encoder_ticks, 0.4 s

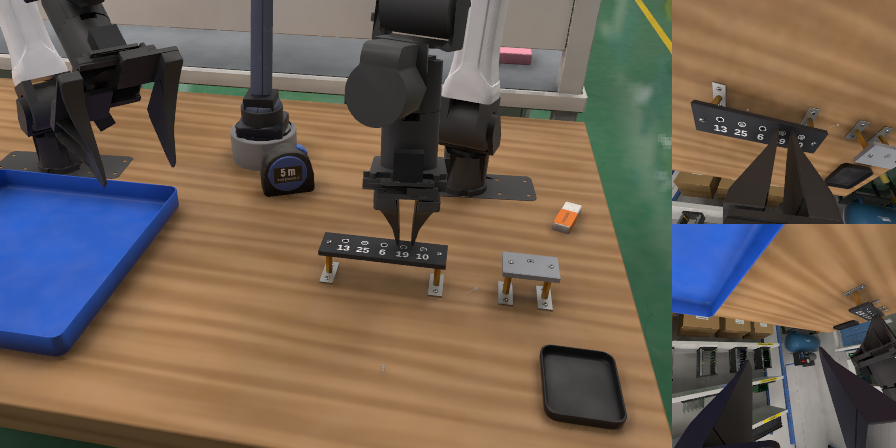R joints 45 -25 134 18 92 -1, 296 -72 137, 58 54 -61, -70 72 -3, 75. L joints 21 -10 127 50 96 19, 282 220 59, 25 2 -97, 0 100 2, 13. Camera 892 211 469, -83 -9 -55, -11 99 0
2559,1769,3573,2252,3090,2037,75,2282,1936,3493,2611,3141,2270,13

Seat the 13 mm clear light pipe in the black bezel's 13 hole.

2559,1769,3573,2252,3090,2037,75,2166,2006,3419,2688,3102,1991,13
